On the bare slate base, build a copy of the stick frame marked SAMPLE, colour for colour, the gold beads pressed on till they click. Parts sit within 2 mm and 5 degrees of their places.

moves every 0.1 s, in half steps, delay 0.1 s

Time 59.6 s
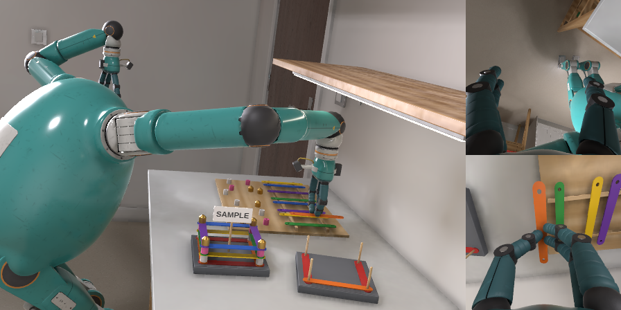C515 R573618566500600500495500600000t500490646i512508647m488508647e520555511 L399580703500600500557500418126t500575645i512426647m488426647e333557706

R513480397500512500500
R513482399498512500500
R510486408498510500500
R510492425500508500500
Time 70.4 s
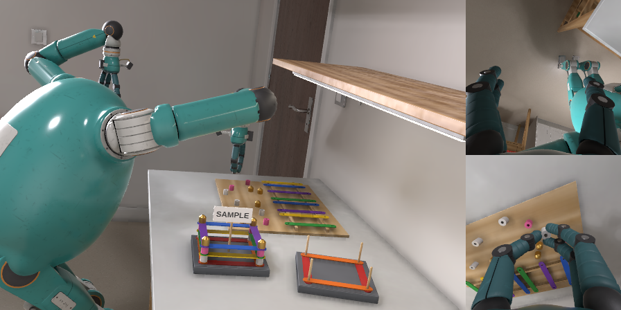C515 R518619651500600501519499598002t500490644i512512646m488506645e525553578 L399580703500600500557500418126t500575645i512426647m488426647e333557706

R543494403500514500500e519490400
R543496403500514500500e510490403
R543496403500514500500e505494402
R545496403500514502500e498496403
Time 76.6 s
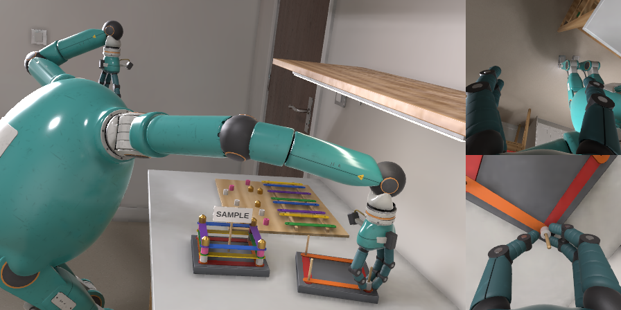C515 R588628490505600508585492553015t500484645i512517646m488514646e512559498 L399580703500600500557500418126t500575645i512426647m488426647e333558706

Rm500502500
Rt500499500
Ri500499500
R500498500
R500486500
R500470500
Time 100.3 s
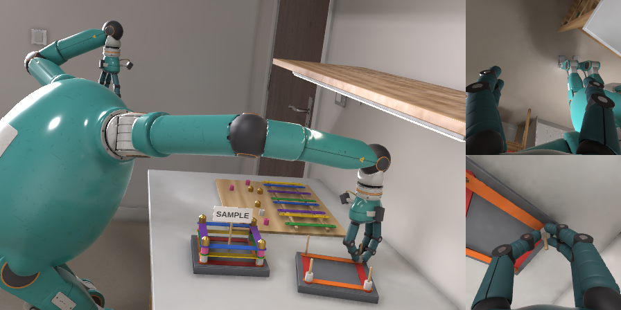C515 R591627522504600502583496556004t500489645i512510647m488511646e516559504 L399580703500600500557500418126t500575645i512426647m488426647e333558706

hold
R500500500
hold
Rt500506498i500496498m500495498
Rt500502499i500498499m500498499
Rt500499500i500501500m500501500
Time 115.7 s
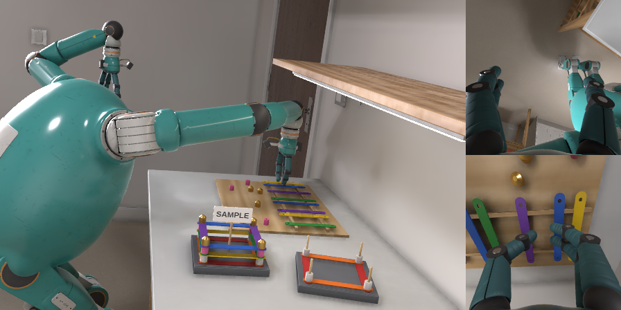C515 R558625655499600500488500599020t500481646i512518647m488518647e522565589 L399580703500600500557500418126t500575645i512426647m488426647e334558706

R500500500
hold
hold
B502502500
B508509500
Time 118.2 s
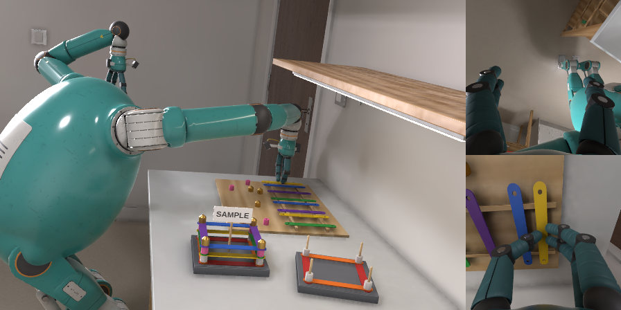C515 R560630672500600500488500599005t500489644i512512646m488511646e525568605 L402580719500600500557500418126t500575645i512426647m488426647e336558721

Rt500503499i500497499m500496499
hold
R500500500t500503499i500497499m500496499
R500486500t500504499
R502470496t500505498i500497499m500496498
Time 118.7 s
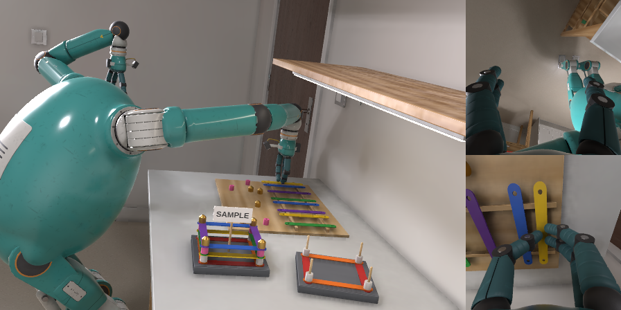C515 R560630671500600500488500599002t500490644i512509645m488509646e525568605 L402580719500600500557500418126t500575645i512426647m488426647e336558721

R507458479500506498500m500495498
R510456453500514500500t500506497i500496499
R518468424500524500500t500507497m500494498
R525484402500532500500t500508496i500495498m500493497e533474397
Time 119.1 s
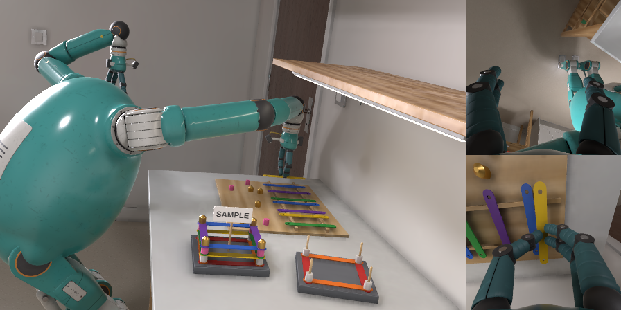C515 R561622666500600500493500600001t500491644i512509645m488509646e528563599 L402580719500600500557500418126t500575645i512426647m488426647e336558721

R526494392500534502500i500494498e525480396
R526494392500536502500t500509495i500493497m500492496e517482399
R524496392500536500500t500510495
R526492392500536500500t500511495i500492497m500491496
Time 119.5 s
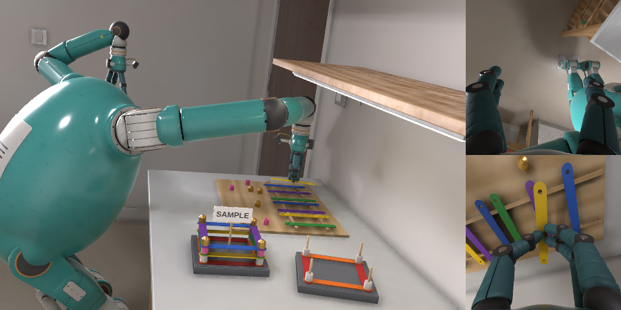C515 R567619644500600500519500598001t500491644i512509646m488509646e533559576 L402580719500600500557500418126t500575645i512426647m488426647e336558721

R526496390500536502500
R526494394500536502500
R525494396498536500500
R526494394498534500500e483492425
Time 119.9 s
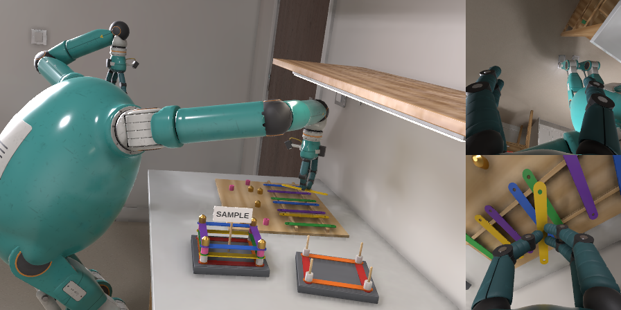C515 R572618620500600501545500589001t500491644i512509646m488509646e533557555 L402580719500600500557500418126t500575645i512426647m488426647e336558721

R526494394500534502500e479490429
R526492392500536502500e476490432
R526492392498536500500
R526494394498536500500
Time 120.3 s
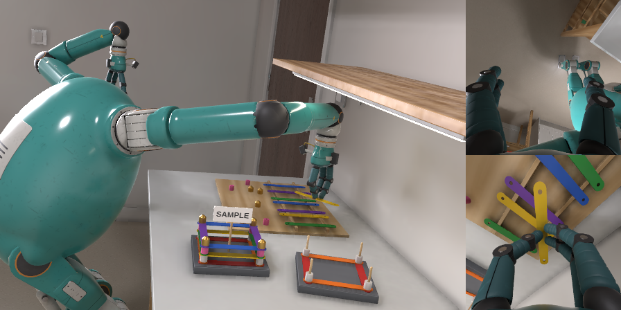C515 R578616596500600500567500574001t500491644i512509646m488509646e528555539 L402580719500600500557500418126t500575645i512426647m488426647e336558721

R525492396500536500500
R528490393500536500500
R528490393498536500500
R526490394498536500500
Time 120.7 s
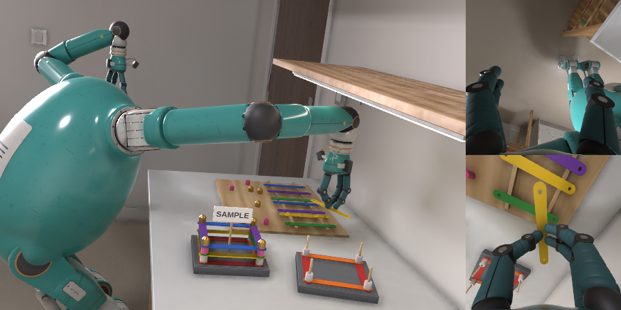C515 R583615573500600500585500553001t500491644i512509646m488509646e523556527 L402580719500600500557500418126t500575645i512426647m488426647e336558721

R526490394500534500500
R526492394500534500500
R528494393498536500500
R528498395498536500500
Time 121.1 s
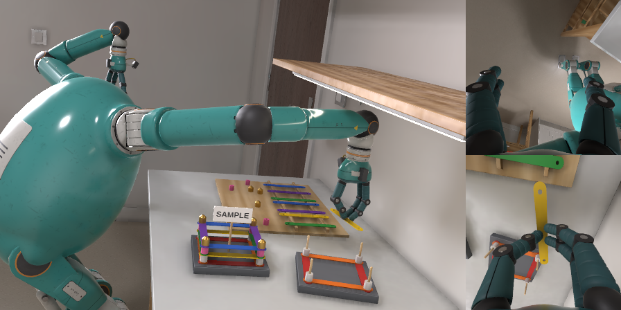C515 R589613549499600500596500528001t500491644i512509646m488509646e519556521 L402580719500600500557500418126t500575645i512426647m488426647e336558721

R525498398498534500500
R525500402498532500500
R520500420498526498500
R516500442498520498500e512500518
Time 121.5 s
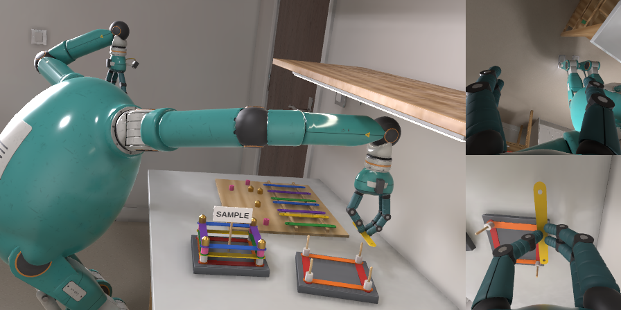C515 R595612526499600500600501501001t500491644i512509646m488509646e520558521 L402580719500600500557500418126t500575645i512426647m488426647e336558721

R509500463500512500500e510500517
R506498485500506500500
hold
hold
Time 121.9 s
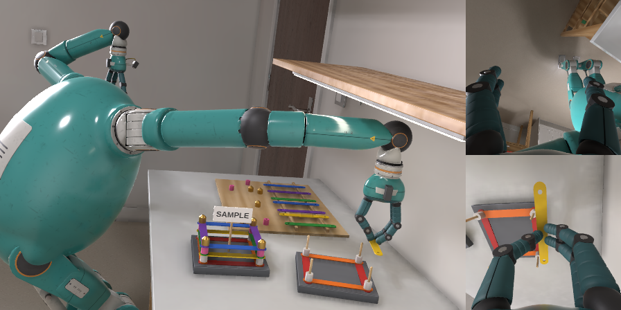C515 R597612517500600500600500491001t500491644i512509646m488509646e522559525 L402580719500600500557500418126t500575645i512426647m488426647e336558721

hold
hold
B498497500
B493491500
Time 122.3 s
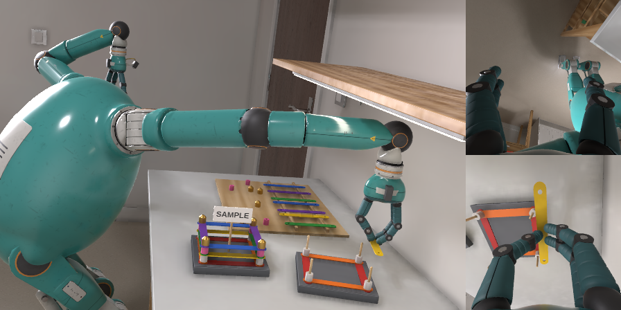C515 R597612517500600500600500491001t500491644i512509646m488509646e522559525 L402580719500600500557500418126t500575645i512426647m488426647e336558721

B487484500
B484481500
B486484500
B492491500
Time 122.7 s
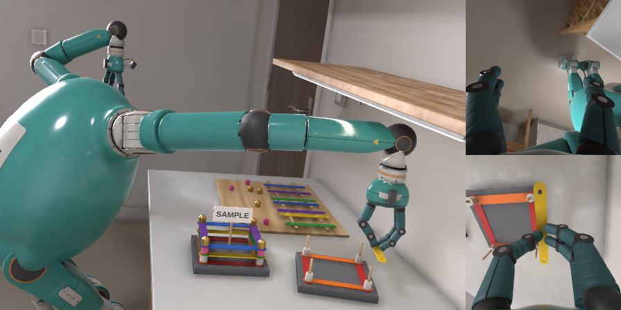C515 R596612508500600500600500491001t500491644i512509646m488509646e522559517 L401579709500600500557500418126t500575645i512426647m488426647e335558714

hold
hold
hold
hold
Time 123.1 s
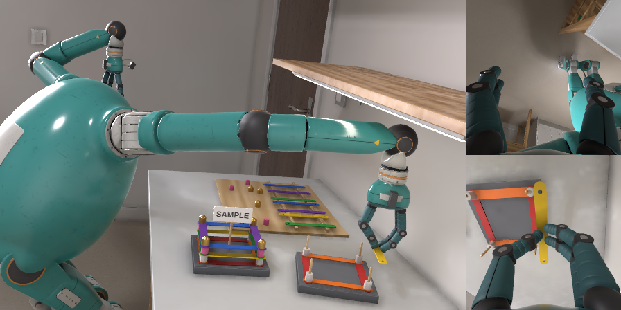C515 R596612507500600500600500491001t500491644i512509646m488509646e521559514 L401580709500600500557500418126t500575645i512426647m488426647e335558711

hold
hold
hold
hold
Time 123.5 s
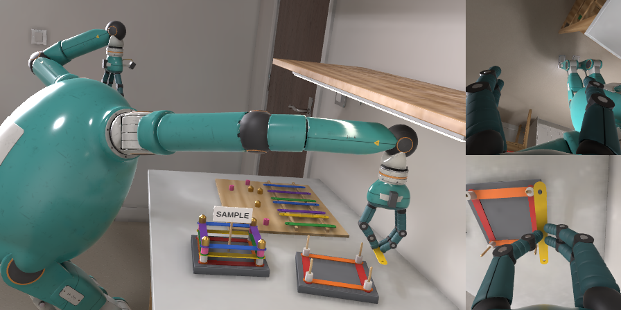C515 R596612507500600500600500491001t500491644i512509646m488509646e521559514 L401580708500600500557500418126t500575645i512426647m488426647e335558711

hold
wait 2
R488504502502500500500
R477508503504500499500
R476508501
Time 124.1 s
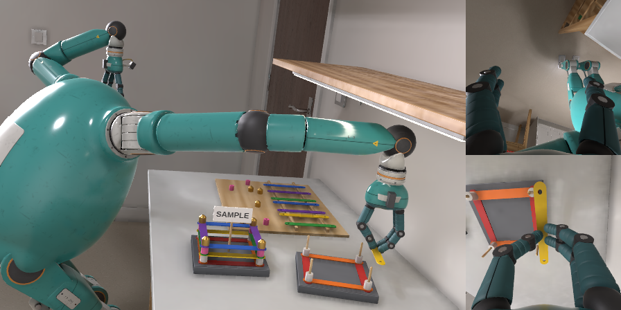C515 R594613507500600501600500491001t500491644i512509646m488509646e520558513 L401580708500600500557500418126t500575645i512426647m488426647e335558711

R480508501502498500500
R488508502
R496510501502500500500
R500514500
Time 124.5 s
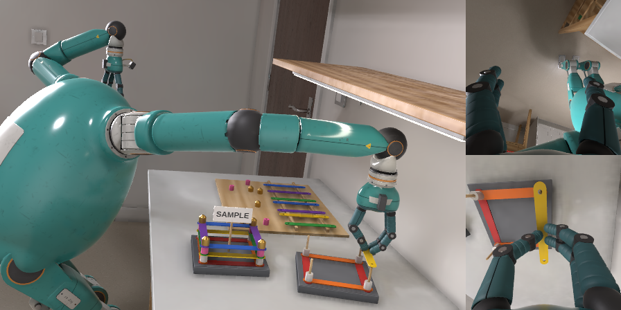C515 R591615507500600502600500491001t500491644i512509646m488509646e515557506 L401580708500600500557500418126t500575645i512426647m488426647e335558711

R500516500
R500524500
R500534500
R500532500
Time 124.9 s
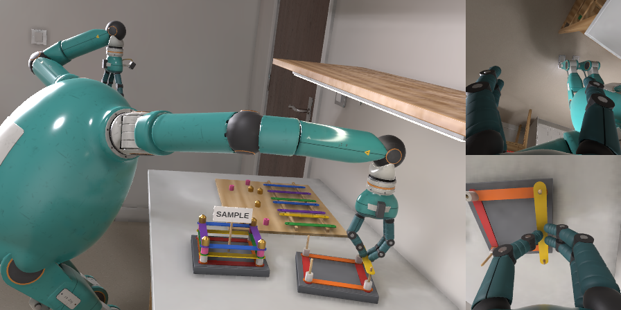C515 R591619507500600503600500491001t500491644i512509646m488509646e515558506 L401580708500600500557500418126t500575645i512426647m488426647e335558711

R500526500
R500514500
hold
R500500500
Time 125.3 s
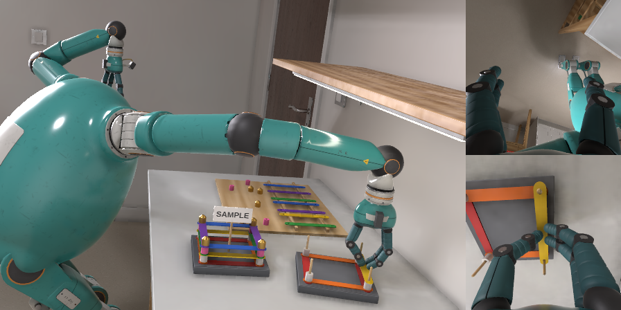C515 R591624507500600503600500491001t500491644i512509646m488509646e516559506 L401580708500600500557500418126t500575645i512426647m488426647e335558711

hold
Ri500492496
Rt500507496i500495497m500494497
Rt500501499i500499499m500499499
Rt500497501i500503501m500503501
R500496500t500496501
R500486500t500496502m500504501
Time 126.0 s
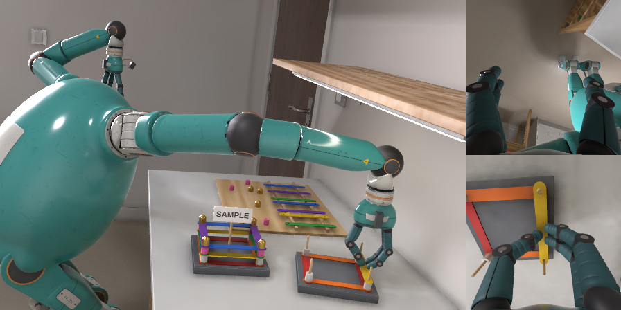C515 R591624507500600503600500491001t500490644i512509645m488509646e516559506 L401580708500600500557500418126t500575645i512426647m488426647e335558711

R500470500m500502501
R500450500m500501500
R499440506500498500500
R492458527498486500500
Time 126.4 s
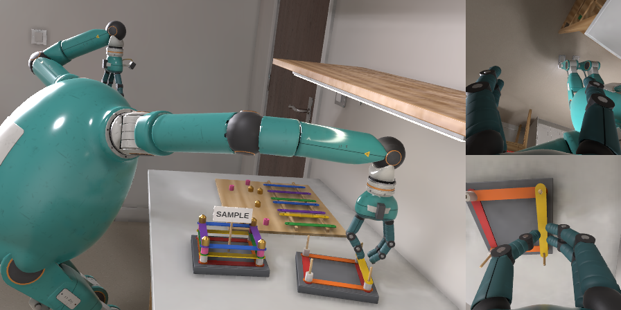C515 R591617507500600503600500491008t500486646i512512646m488512647e515558506 L401580708500600500557500418126t500575645i512426647m488426647e335558711

R488484549498472500500
R484498558500466500500
R484502560500464500500
R484502562500464500500
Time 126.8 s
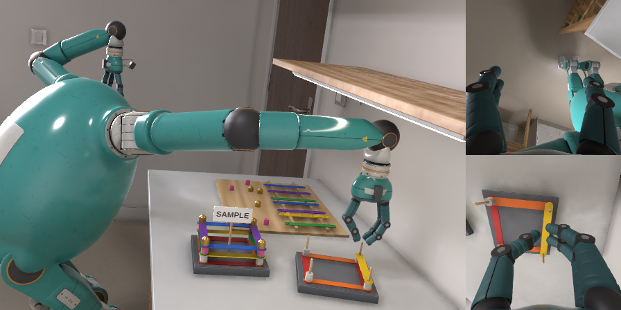C515 R588612516500600502600500509008t500486646i512512646m488512647e514556504 L401580708500600500557500418126t500575645i512426647m488426647e335558711

R484500562500464502500
R484500562500464502500
R484502562500464500500
R484506562502464500500
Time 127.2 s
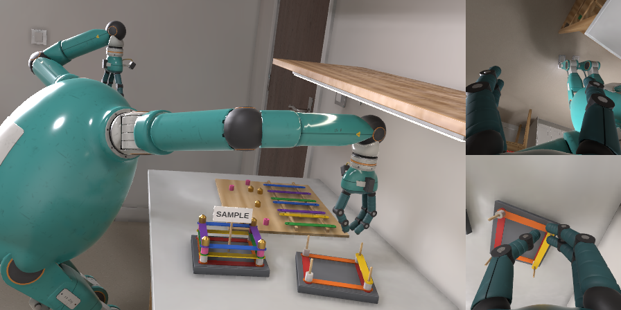C515 R585612530499600501593500536008t500486646i512512646m488512647e514556505 L401580708500600500557500418126t500575645i512426647m488426647e335558711

R484508562502466500500
R484510562500466500500
R484512560500464500500e510496515
R484514560500464500500e514494520
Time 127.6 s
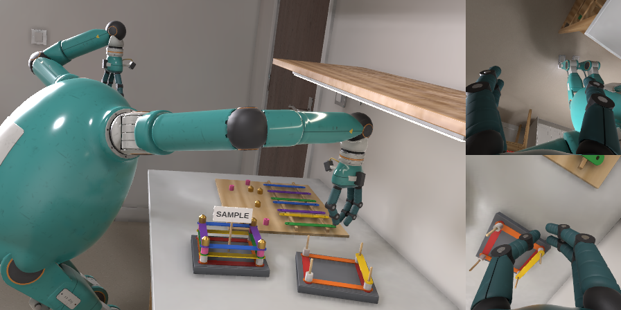C515 R582614544499600501580500560008t500486646i512512646m488512647e516556507 L401580708500600500557500418126t500575645i512426647m488426647e335558711

R484512560500464500500
R484514560500464500500
R486512561500466500500
R484512560500466500500
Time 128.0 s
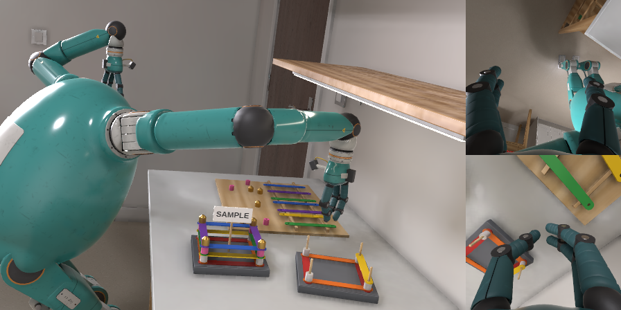C515 R578617558499600500560500580008t500486646i512512646m488512647e519555511 L401580708500600500557500418126t500575645i512426647m488426647e335558711

R484512558500464500500
R484514558500464500500
R484514560502464500500
R484512562502464500500
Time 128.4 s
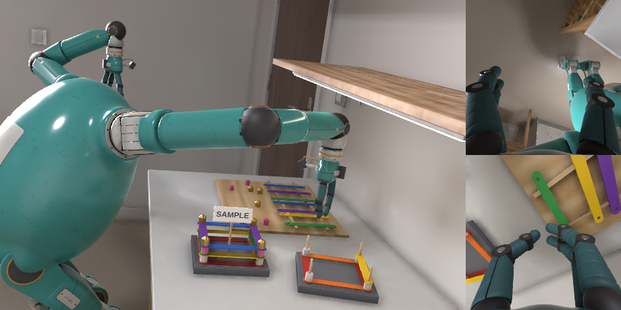C515 R575619571499600500537500593008t500486646i512512646m488512647e522556517 L401580708500600500557500418126t500575645i512426647m488426647e335558711

R484512560500466500500
R484514560500466500500
R484512560500464500500
R487512555500466500500e514500536
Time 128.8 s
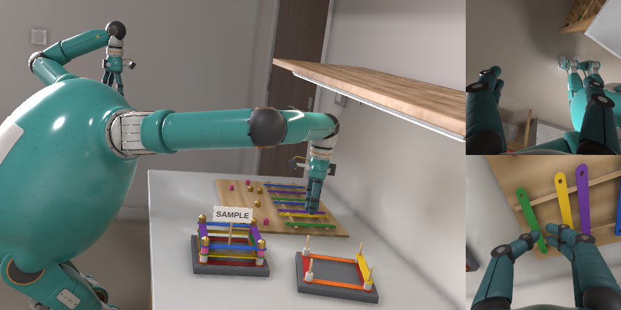C515 R571622585499600500511500599008t500486646i512512646m488512647e526558524 L401580708500600500557500418126t500575645i512426647m488426647e335558711

R488510547500472498500e510496532
R492506531502482498500
R496504516500492500500
hold
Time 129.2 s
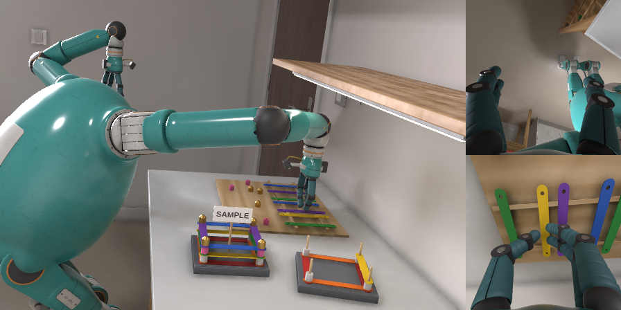C515 R569624595500600500490500599008t500486646i512512646m488512647e529558531 L401580708500600500557500418126t500575645i512426647m488426647e335558711

R500500502500498500500
hold
hold
hold
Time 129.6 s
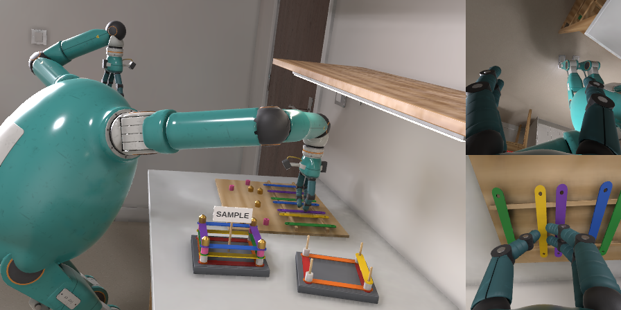C515 R569624596500600500488500599008t500486646i512512646m488512647e529558532 L401580708500600500557500418126t500575645i512426647m488426647e335558711

R504512501
R506526501
R504526501
R502518500
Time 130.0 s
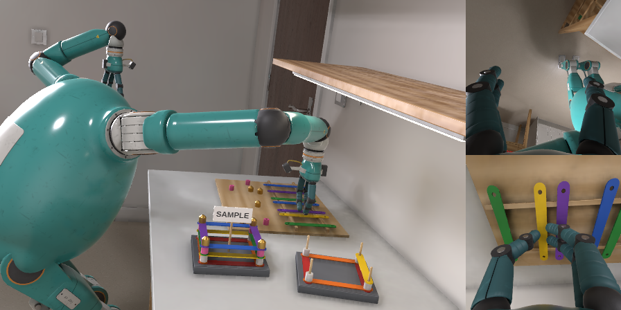C515 R569628596500600500488500599008t500486646i512512646m488512647e530559532 L401580708500600500557500418126t500575645i512426647m488426647e335558711

R500510500
hold
hold
Rt500505499i500496500m500496500
Rt500506500i500495500m500495500
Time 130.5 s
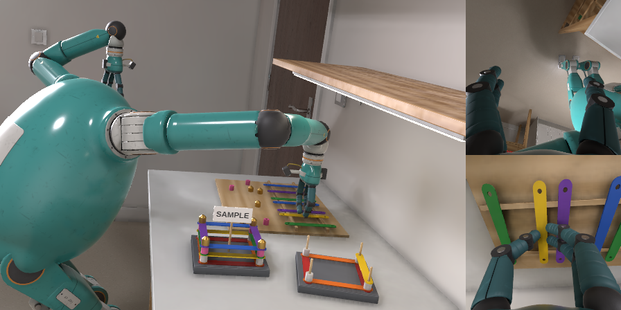C515 R569630596500600500488500599008t500487646i512512646m488512647e530560532 L401580708500600500557500418126t500575645i512426647m488426647e335558711

Rm500495500
Rt500505500i500495500m500501500
Rt500503498i500498499m500498499
Rt500508496i500494497m500494497
Rt500513493i500490495m500489496
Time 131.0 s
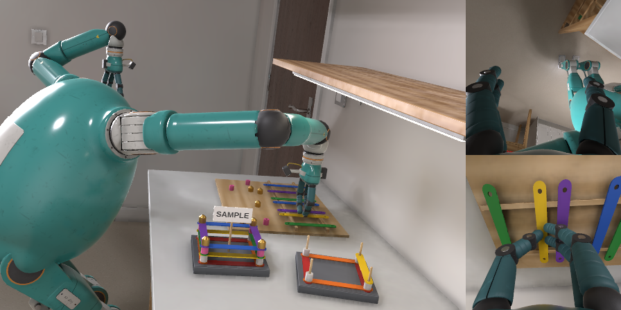C515 R569629596500600500488500599000t500491646i512509647m488509646e530560532 L401580708500600500557500418126t500575645i512426647m488426647e335558711

Rt500515492i500488494m500488495
R500500498
R500488498
R500472498
R498458486500506500500
R498456467500514500500
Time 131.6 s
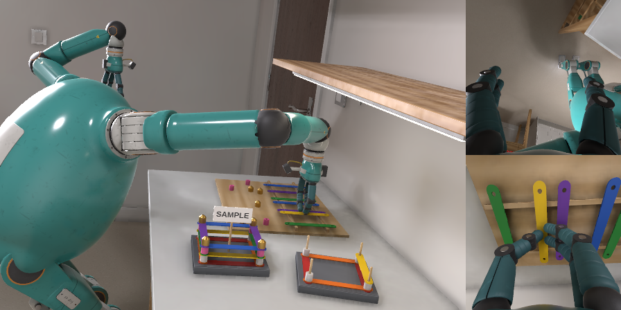C515 R569627595500600500488500599000t500491646i512509647m488509647e529559532 L401580708500600500557500418126t500575645i512426647m488426647e335558711

R498470453500524500500
R497486443500532500500
R496492439500536502500
R496494439500538502500
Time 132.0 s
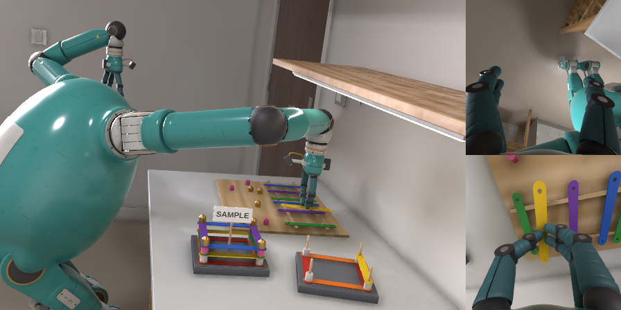C515 R569620586500600500505500600000t500491646i512509647m488509647e526557524 L401580708500600500557500418126t500575645i512426647m488426647e335558711

R496494439500538500500
R496492439500538500500
R496488439500538500500
R495486441500536500500
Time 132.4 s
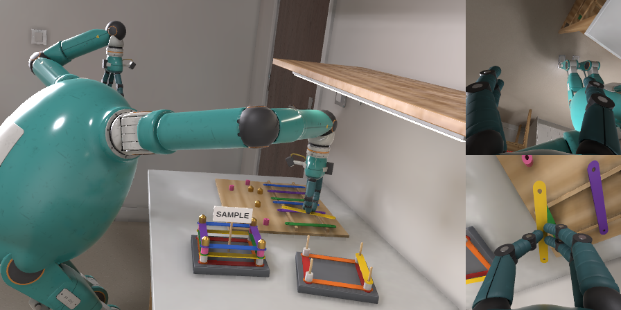C515 R568618572500600500533500594000t500491646i512509647m488509647e520556513 L401580708500600500557500418126t500575645i512426647m488426647e335558711

R495484441500536502500
R497482441498538502500
R497482441498538500500
R495484441500538500500
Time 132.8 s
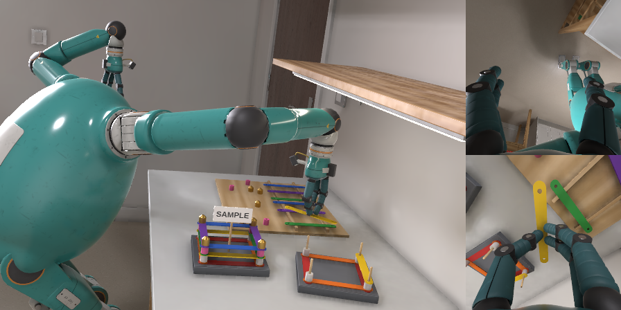C515 R567615559499600500559500581000t500491646i512509647m488509647e514555505 L401580708500600500557500418126t500575645i512426647m488426647e335558711

R496488439500536500500
R498494437500536500500
R498498439500538500500
R496500439500538500500
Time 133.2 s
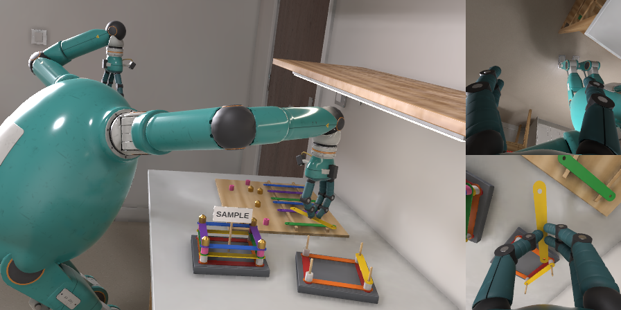C515 R566612546500600501579500561000t500491646i512509647m488509647e507554498 L401580708500600500557500418126t500575645i512426647m488426647e335558711

R496500439500538500500
R496502439500536500500
R496502439498536500500e471506476
R496500439498536500500
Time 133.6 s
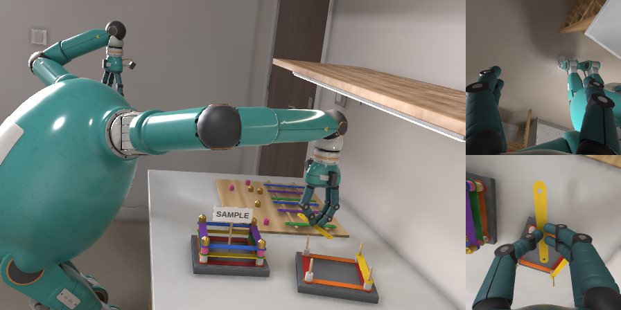C515 R565612532500600501593500536000t500491646i512509647m488509647e500554493 L401580708500600500557500418126t500575645i512426647m488426647e335558711

R498500439500538500500
R496502439500538500500
R495502443500534500500
R496500449500530500500
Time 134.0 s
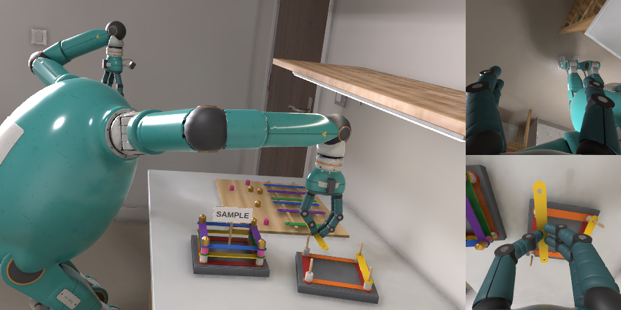C515 R564612518500600501600500508000t500491646i512509647m488509647e494555488 L401580708500600500557500418126t500575645i512426647m488426647e335558711

R498500466500520500500
R500500482498512500500
R501500494
R500500498
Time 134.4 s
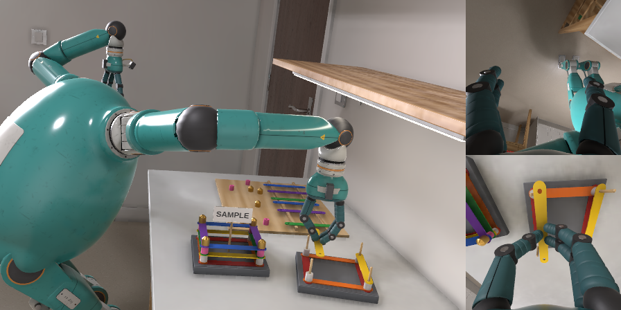C515 R564613510500600501600500491000t500491646i512509647m488509647e491554487 L401580708500600500557500418126t500575645i512426647m488426647e335558711

hold
hold
hold
R500500500502500500500
hold
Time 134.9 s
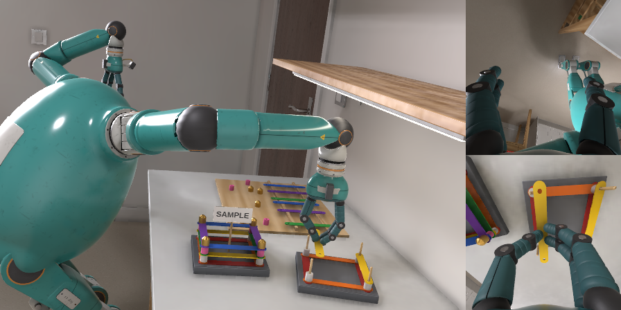C515 R564613510500600500600500491000t500491646i512509647m488509647e491554487 L401580708500600500557500418126t500575645i512426647m488426647e335558711

hold
R490502501498500500500
R480506501
R482506500
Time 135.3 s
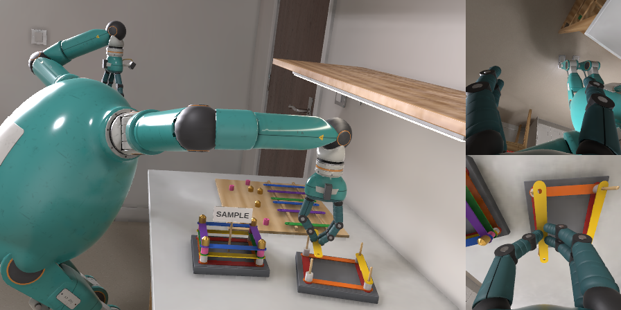C515 R562613510500600500600500491000t500491646i512509647m488509647e490554486 L401580708500600500557500418126t500575645i512426647m488426647e335558711

R488508500
R494510501500500502500
R498510500
R500512500
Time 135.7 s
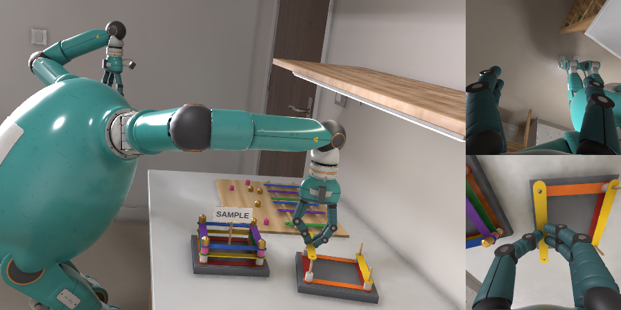C515 R560615510500600500600500491000t500491646i512509647m488509647e488554485 L401580708500600500557500418126t500575645i512426647m488426647e335558711

R500516500
R500526500
R500534500e500508498
R500532502
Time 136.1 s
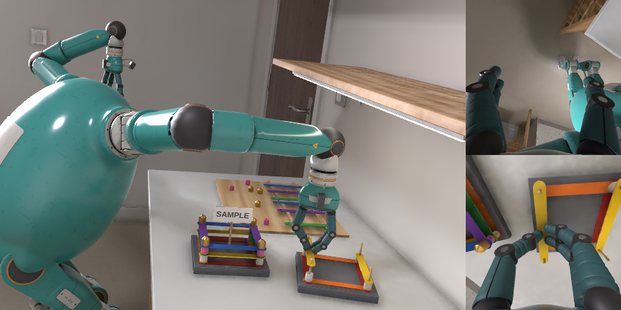C515 R560620510499600500600500491000t500491646i512509647m488509647e489554486 L401580708500600500557500418126t500575645i512426647m488426647e335558711

R500524502
hold
R500504500
hold
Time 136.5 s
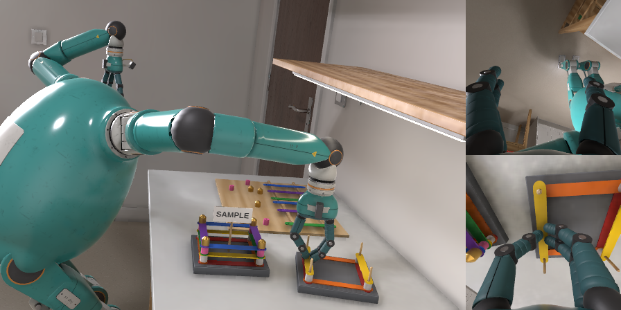C515 R560624510500600500600500491000t500491646i512509647m488509647e489555485 L401580708500600500557500418126t500575645i512426647m488426647e335558711

hold
Ri500489495m500489495
Rt500510494i500492496m500492496
Rt500502498i500498499m500498499
Rt500496500i500503500m500503500
R500498502t500496500i500504500m500504500
